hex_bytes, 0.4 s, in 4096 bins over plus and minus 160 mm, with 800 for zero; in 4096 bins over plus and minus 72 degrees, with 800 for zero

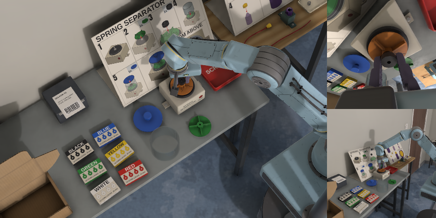R -17 1634 942, 0 100 -1, 99 0 10, 26. Camera 2521, -4 89 45, 100 4 0

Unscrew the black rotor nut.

77B83E7F07FF800274C63
